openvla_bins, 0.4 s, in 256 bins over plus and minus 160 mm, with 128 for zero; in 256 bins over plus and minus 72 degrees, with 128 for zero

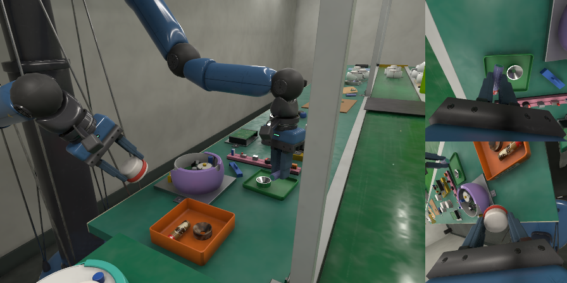R -188 53 598, 49 59 64, -53 79 -32, 49. L 176 79 692, 2 93 36, -64 -26 73, 17. Base. Camera 383, -2 -93 -36

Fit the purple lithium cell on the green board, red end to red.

128 128 128 128 128 128 111 90 98 124 129 189 151 0 128 128 128
